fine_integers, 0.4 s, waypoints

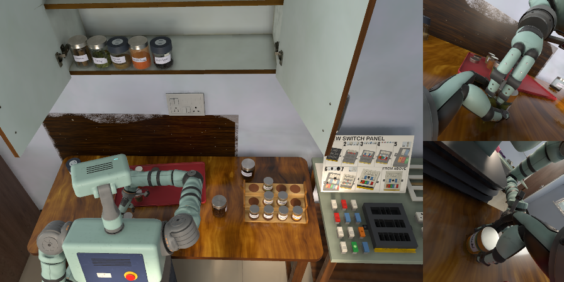R 345 82 783, 0 0 -100, -82 57 0, 58, tips 13 4 104, 18 74 105, 3 74 105. L 347 84 748, 24 -91 -34, -97 -26 0, 40, tips 12 -7 105, 17 -59 106, 4 -60 105. Base. Camera -560 -408 2267, 68 5 -73, 4 -100 -4
34504,8192,78254,-14616,27774,32,5758,1276,392,10433,1809,7430,10504,318,7389,10477,34709,8358,74840,16833,-12904,11769,4000,1232,-731,10468,1699,-5934,10551,380,-6048,10496,0,0,0

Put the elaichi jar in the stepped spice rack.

34327,8151,78332,-23706,20609,91,4594,1276,992,10433,1809,6831,10504,318,6889,10477,34698,8403,74849,16833,-12914,11764,2555,1474,-3625,9960,1664,-3984,9948,411,-5096,10184,1,7,3
